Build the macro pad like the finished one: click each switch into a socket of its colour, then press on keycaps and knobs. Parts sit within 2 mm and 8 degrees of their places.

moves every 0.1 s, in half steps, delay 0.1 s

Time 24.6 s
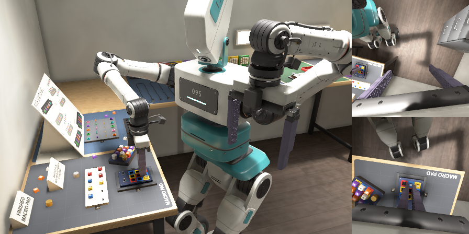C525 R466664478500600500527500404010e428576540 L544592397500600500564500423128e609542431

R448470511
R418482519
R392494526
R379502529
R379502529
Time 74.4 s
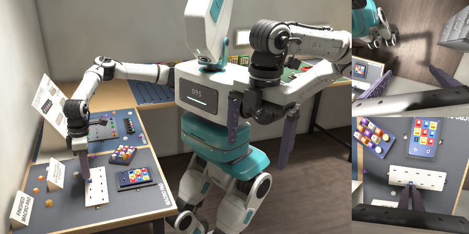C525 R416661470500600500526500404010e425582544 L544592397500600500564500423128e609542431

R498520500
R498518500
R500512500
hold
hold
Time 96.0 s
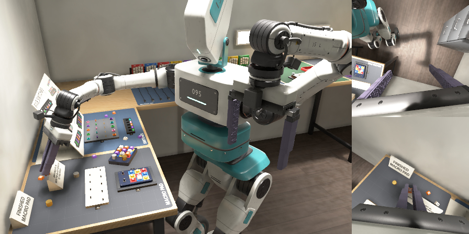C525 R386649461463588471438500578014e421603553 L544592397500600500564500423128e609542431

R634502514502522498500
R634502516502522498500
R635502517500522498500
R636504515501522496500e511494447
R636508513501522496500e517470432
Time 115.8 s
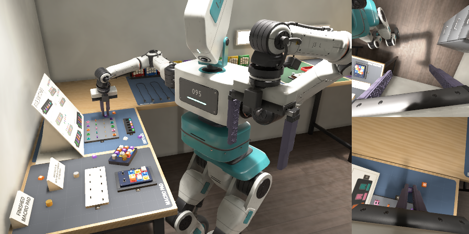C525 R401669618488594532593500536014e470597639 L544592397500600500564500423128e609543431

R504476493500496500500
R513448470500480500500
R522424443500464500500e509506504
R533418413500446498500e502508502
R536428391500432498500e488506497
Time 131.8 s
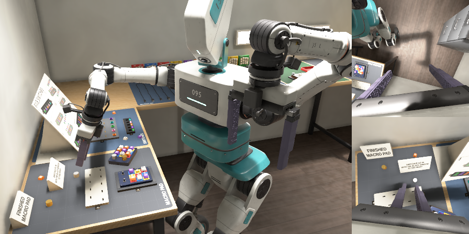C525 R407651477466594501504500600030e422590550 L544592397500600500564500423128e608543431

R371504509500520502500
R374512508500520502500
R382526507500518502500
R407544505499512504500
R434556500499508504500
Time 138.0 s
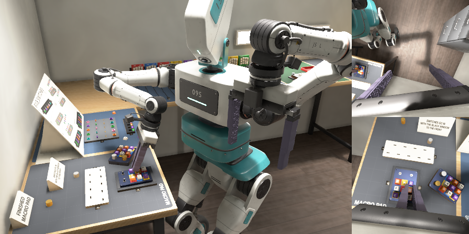C525 R458663482466594490472500596014e425593539 L544592397500600500564500423128e608543431

R500528500
R500524500
R500514500
R500504500
R500500500
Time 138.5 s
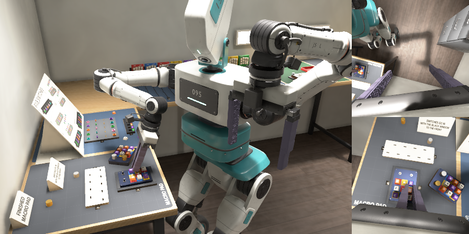C525 R458663482467594491472500596014e425593539 L544592397500600500564500423128e609543431

hold
hold
hold
R500500500500500500510
R500500500500500500505
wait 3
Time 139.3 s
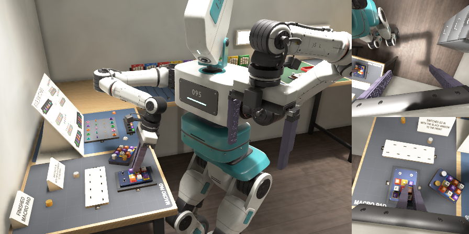C525 R458663483467594490472500596020e425593539 L544592397500600500564500423128e608543431

hold
hold
hold
R500490502
R496476509
R488450536500500498500
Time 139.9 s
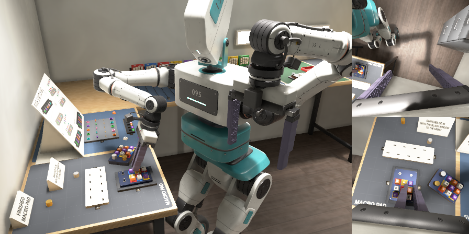C525 R458662483467594491472500596019e425593539 L544592397500600500564500423128e608543431

R474430562501500496511
R450436563501500496500
R427454556503500495500
R409476560504500493500
R398492576503500495500
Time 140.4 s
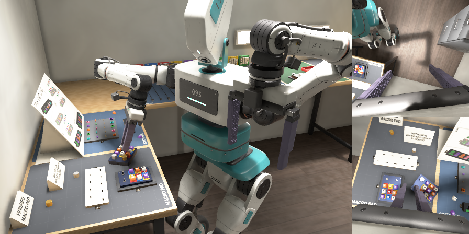C525 R445647498471595491472500596030e421587561 L544592397500600500564500423128e609543431

R394502604503500495500
R397502627503498495500
R410500653503498497500
R427500670503500497500
R451500680503500495500
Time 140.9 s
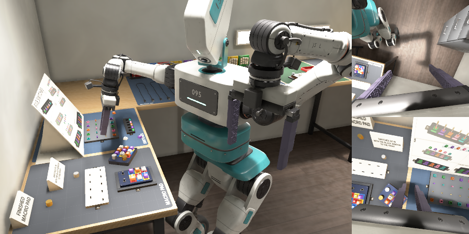C525 R418647531477597492471500596030e431595605 L544592397500600500564500423128e609543431

R476500679503500495500e637532623
R503500668503500495500e637538595
R520500654503500495500e629538568
R535500632503498495500e619532548
R536502616506498493500e605508535
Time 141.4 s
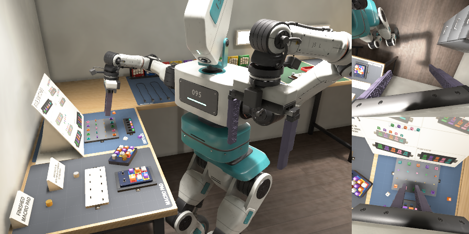C525 R416647577482598493471501596030e467604637 L544592397500600500564500423128e608543431

R511504613506500493500e583478522
R481508619506500493500e555470512
R463526623503500495500e534488505
R460546622503500495500
R463562607
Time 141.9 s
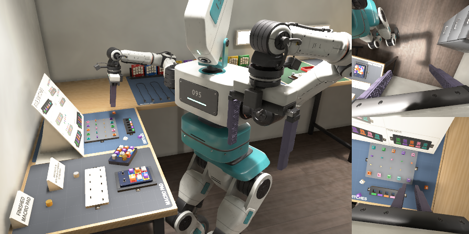C525 R413652612489599496470501595030e488602643 L544592397500600500564500423128e608544431

R470566584503500497500
R481550549
R492528519e494506499
R497512505e500508500
hold
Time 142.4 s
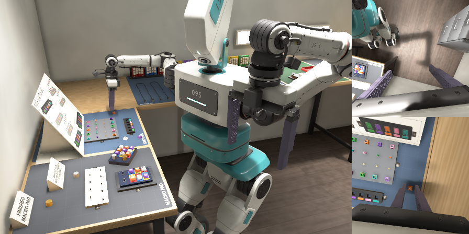C525 R408663625490599496470501595030e488602643 L544592397500600500564500423128e608544431

hold
hold
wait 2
R500512498500496500494
R501522496500492500500
R500524498
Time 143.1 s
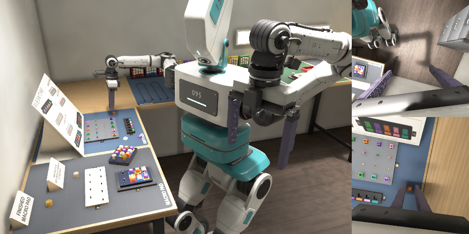C525 R408664625490599497469500595030e488603643 L544592397500600500564500423128e608544431

R500520500500498500500
R500512500
R500506500
hold
hold
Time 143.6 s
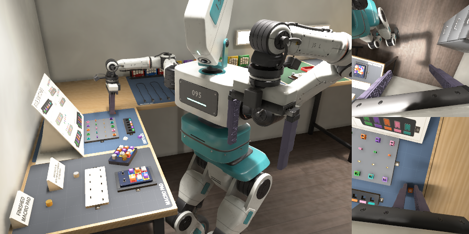C525 R408669624490599496466500594024e488603643 L544592397500600500564500423128e608544431

R500500500500500500476
hold
hold
hold
hold
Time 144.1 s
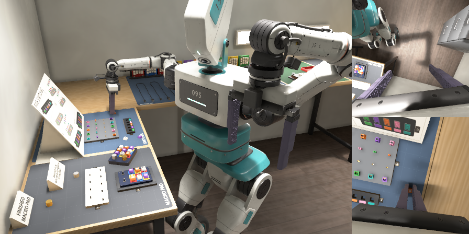C525 R408669624490599496466500594014e488603643 L544592397500600500564500423128e608544431

hold
R500492498
R502478492
R510452473e500498500
R521428449e496500499
R532420419e492492500
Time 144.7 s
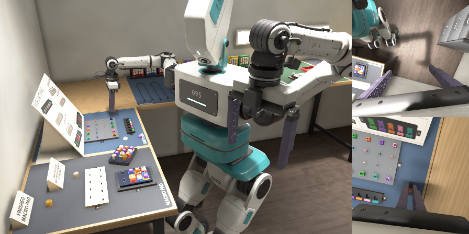C525 R409663622490599496466500594014e488602643 L544592397500600500564500423128e608543431

R539424394500502498500e476490497
R544448383e470496498
R542474382e462482494 Le502498500
R531492384498502498500e447478489
R513498384e423480479
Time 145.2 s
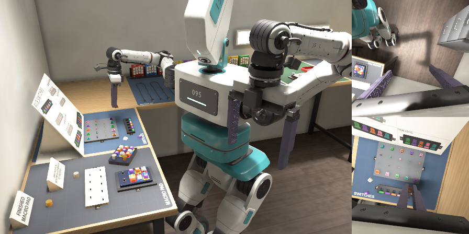C525 R420647595490599498467499594014e482600642 L544592397500600500564500423128e608543431

R497502381e399490466
R490502375498502500500
R494500364
R507500354
R528502349
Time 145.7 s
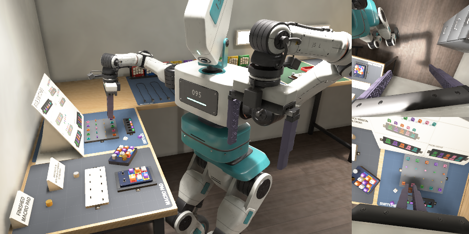C525 R421647557491600498469499595014e446597624 L544592397500600500564500423128e608543431

R547500348498502500500e390502374 Le500500500
R564500356
R578498367498502500500
R591500382498502500500
R593500399498502500500
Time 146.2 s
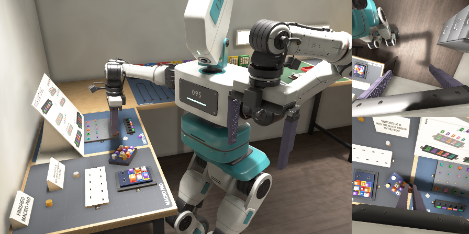C525 R437647518490599498470499596014e422597585 L544592397500600500564500423128e608543431

R592502415e481478377
R586504424e493474388
R568516410498502500500e502488384
R551532394
R540550400498502498500
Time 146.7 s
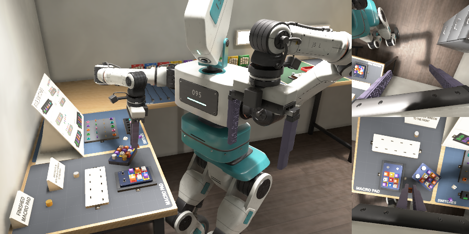C525 R459649493490599498472499596014e422594550 L544592397500600500564500423128e608543431

R532558417
R517544448
R505526477
R501514494
R498508500
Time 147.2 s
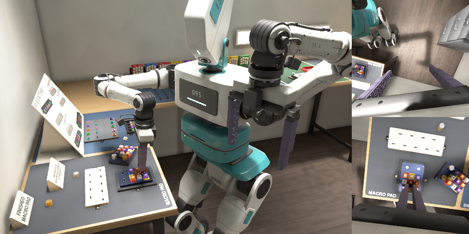C525 R465660478491600498473500596014e425599538 L544592397500600500564500423128e608543431

R498504500
hold
R500502500
hold
hold
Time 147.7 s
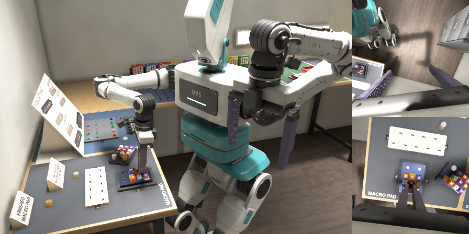C525 R465661478491600497473500596014e425600538 L544592397500600500564500423128e608543431

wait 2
R498504502
R497508503
R500508502
R500506500
hold
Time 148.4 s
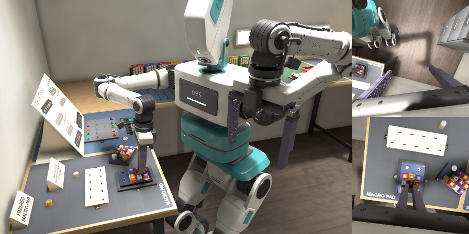C525 R465663478491600497473500596014e425600539 L544592397500600500564500423128e608543431

R500502500
hold
hold
R500502500500500500510
R500502500500500500505
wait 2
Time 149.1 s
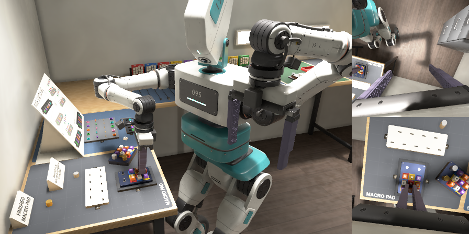C525 R465663478491600497473500596015e425601539 L544592397500600500564500423128e608543431

hold
hold
hold
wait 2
R500494500
R500490500
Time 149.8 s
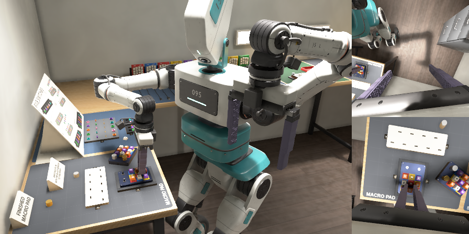C525 R465663478491600497473500596019e425600539 L544592397500600500564500423128e608543431

R500492498
R502496498
hold
hold
R500500500500500500482
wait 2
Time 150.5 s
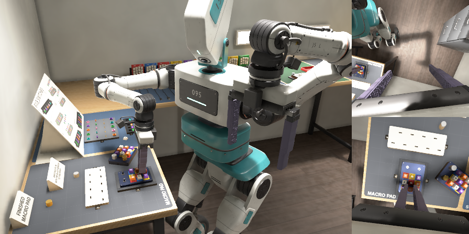C525 R465661478491600497472500596019e425600538 L544592397500600500564500423128e608543431

hold
hold
hold
hold
R498504500
R500510500
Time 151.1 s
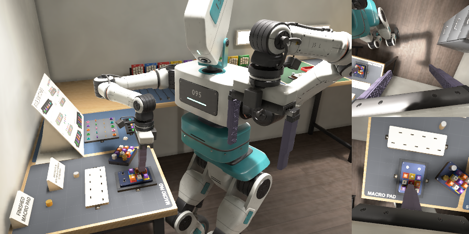C525 R465661478491600497472500596000e425600538 L544592397500600500564500423128e608543431

R500516500
R500520500
R500526500
R500530500
hold
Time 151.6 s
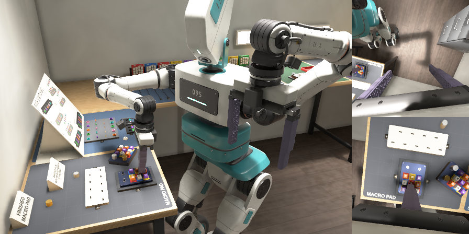C525 R465663478490599497472501596000e425601539 L545592397500600500564500423128e608543431

R500528502
R500514502
R500502502
R500500500
R500498500
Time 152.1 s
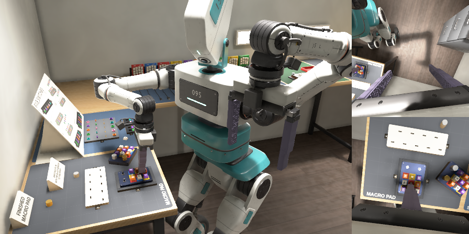C525 R465663478491600498472500596000e425601538 L544592397500600500564500423128e608543431

hold
hold
R497488505500496502500
R495474515500486502500
R488464538499462504500
R476462562497436505530
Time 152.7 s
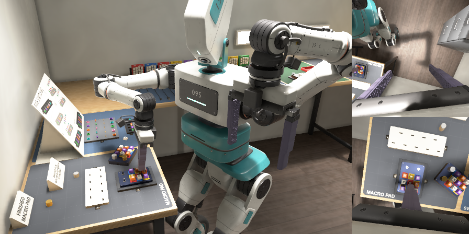C525 R465659480490599496464500593000e423598543 L544592397500600500564500423128e608543431

R463474570495416505500
R449490565494406507500
R439500554494408507500
R430502548495416505500
R433502557495420503500
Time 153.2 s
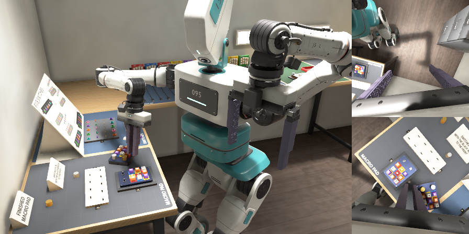C525 R451654497493598482408500539030e421600578 L544592397500600500564500423128e608543431

R443500574494422501500
R454500588494424501500
R472500600494422501500
R491502609492420498500
R508502614493416496500
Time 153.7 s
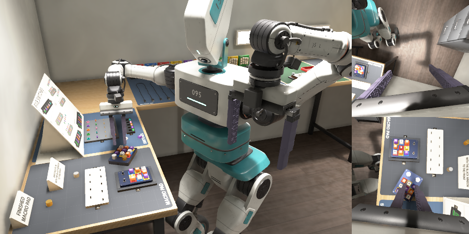C525 R439654517506597476403500475030e432600608 L544592397500600500564500423128e608543431

R524502616495410495500
R528510610495408495500
R507528593497418495500
R489540571499434494500
R489536541501460496500
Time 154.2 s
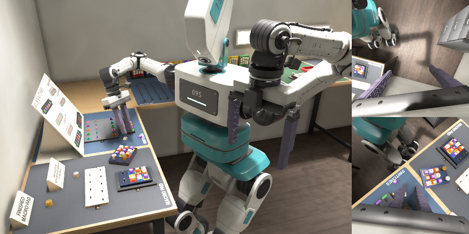C525 R442658549530594485456499410030e451597628 L544592397500600500564500423128e608543431

R494524517500482498500
R499510506
R500504500502498500500
hold
hold
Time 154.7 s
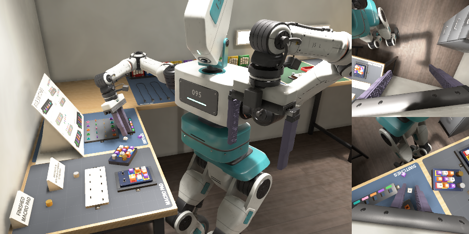C525 R441663552533594489469500405030e450597628 L544592397500600500564500423128e608543431

hold
R498510500500498502494
R498520500
R500524500500498500500
R500520500
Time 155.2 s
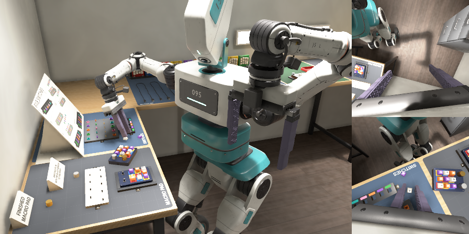C525 R441665552532594490470500405030e450597628 L544592397500600500564500423128e608543431

R498514500
hold
R500502500
R500500498500500500476
hold
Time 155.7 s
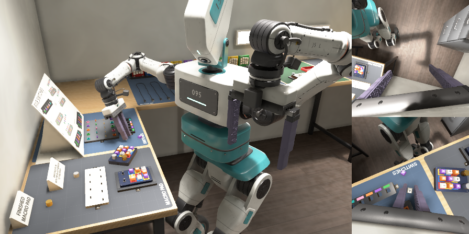C525 R441668552533594490470500405015e449597627 L544592397500600500564500423128e608543431

R500500500
hold
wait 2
R500490498
R502476490500498500500
R509452467500492500500
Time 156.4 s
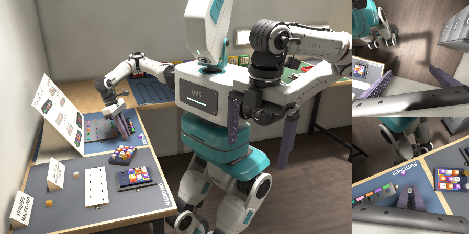C525 R441667552533594490470500405013e449597627 L544592397500600500564500423128e608543431

R515434438500486500500
R520440406500480500500e417516419
R527460383500474500500e406510386 Le502498498
R529480373500472500500e410508364
R529494373498474500500e430508360
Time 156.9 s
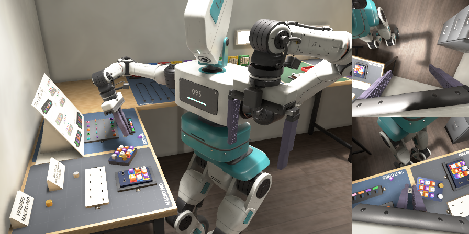C525 R446654532534594495486500401013e433600609 L544592397500600500564500424128e609543431

R529500373498474500500e447506356
R530502371498474500500
R532502372498474500500
R531504374496474499500
R526518387496476499500
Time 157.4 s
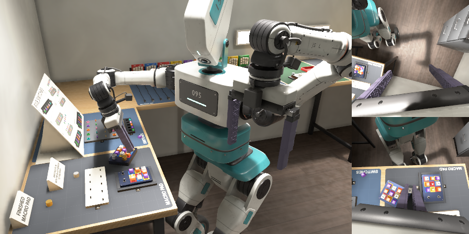C525 R455653494534594506514501401013e420602559 L544592397500600500564500423128e608544431

R520530406498480500500
R513532439498488502500
R506526471498494502500
R500518492
R498512498498500500500
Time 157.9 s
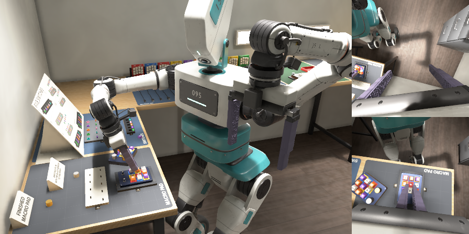C525 R460659476533594510527501404013e423605543 L544592397500600500564500423128e608544431

hold
hold
R500502502
hold
hold
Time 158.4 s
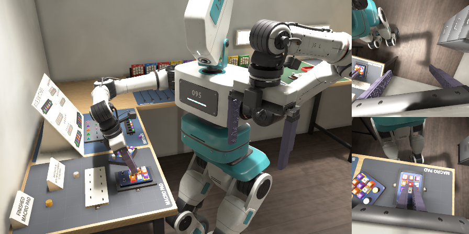C525 R459660476533594509527500404013e423605544 L544592397500600500564500423128e608544431

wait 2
R500504500
R498508502
R498508502
R500506500
R500504500
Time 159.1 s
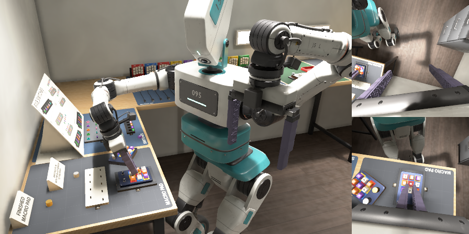C525 R459662477533594509527500404013e423606544 L544592397500600500564500423128e608544431

R500502500
hold
hold
R500500500500500500510
R500500500500500500506
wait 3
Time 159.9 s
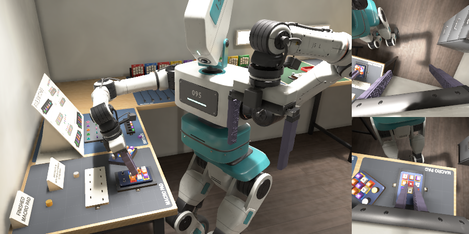C525 R459662477533594509527500404019e423606544 L544592397500600500564500423128e608544431

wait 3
R500494500
R500490500
R500492500
hold
hold
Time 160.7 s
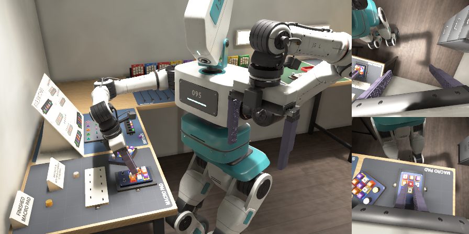C525 R459661477533594509527500404019e423605544 L544592397500600500564500423128e608544431

R500500498500500500481
hold
R500500500
hold
hold
hold
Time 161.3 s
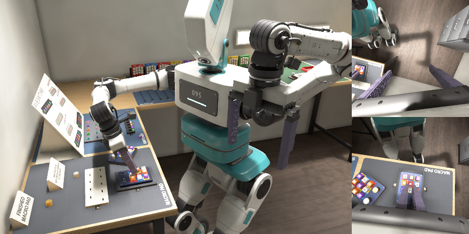C525 R459661476533594509527500404000e423605544 L544592397500600500564500423128e608544431

R500502500
R500508500
R500514500
R500518500
R500522500
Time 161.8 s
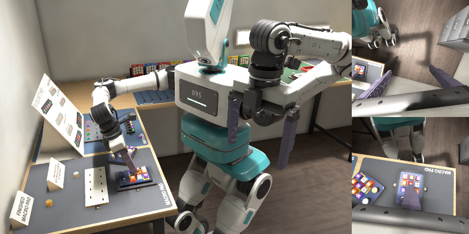C525 R459662476533594509527500404000e423606544 L544592397500600500564500423128e608544431

R500528500
R500530500
hold
R500522500
R500508500
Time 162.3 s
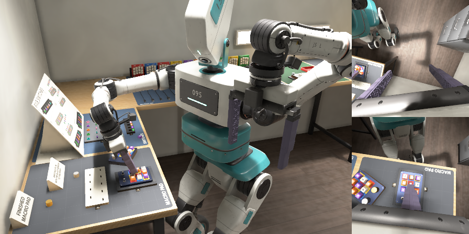C525 R459662476533594509527499404000e423606544 L545592397500600500564500423128e608544431

R500500500e500494500
Re500494502
R500500500
hold
hold
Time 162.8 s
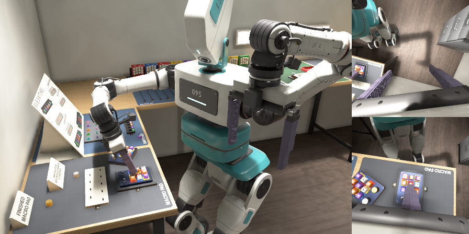C525 R459662476533594509527500404000e423605544 L544592397500600500564500424128e608543431

R502492500
R502480500
R500454500
R500432500
R500422500
